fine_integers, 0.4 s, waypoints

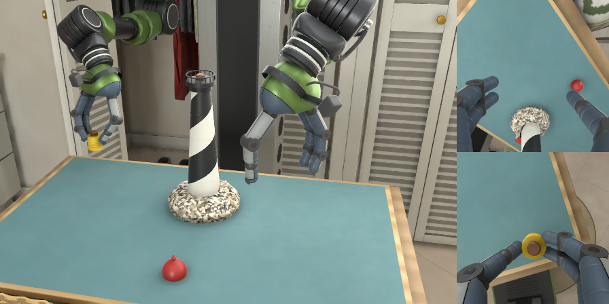R 420 -167 93, 34 -4 -94, -9 -100 1, 22, tips 0 -20 145, 12 19 146, -12 19 146. L 606 284 184, 4 -4 -100, 76 -65 6, 88, tips 0 53 146, 12 -52 147, -12 -52 147. Base. Camera 1209 408 499, -85 -29 -43, -32 95 0
41992,-16693,9322,30674,-1380,5466,2218,0,-2007,14483,1152,1933,14626,-1152,1909,14634,60572,28376,18380,28010,12968,341,8778,0,5296,14592,1152,-5158,14697,-1152,-5226,14702,0,0,0

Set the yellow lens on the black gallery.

43440,-9316,19058,30664,-1369,5326,725,0,-1130,14208,1152,1235,14427,-1151,1209,14433,60577,28385,18373,28008,12966,337,5393,0,3505,13366,1152,-3476,13518,-1151,-3477,13621,5,-2,0
